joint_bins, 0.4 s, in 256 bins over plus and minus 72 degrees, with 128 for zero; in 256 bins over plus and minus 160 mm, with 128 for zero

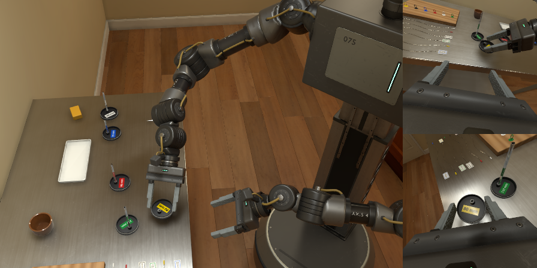R joints 40 48 -50 87 -34 -17 -116, 657 -303 931, 66 39 -64, 51 -86 0, 66. L joints 49 8 -75 83 -14 -33 -123, 604 -139 960, 56 -67 -48, -77 -64 0, 93. Torso joints 843. Camera 1122 257 1961, -53 -46 -71, -65 76 -1

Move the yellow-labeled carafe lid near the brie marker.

133 115 122 115 127 135 117 130 128 128 128 128 128 128 128 215 128
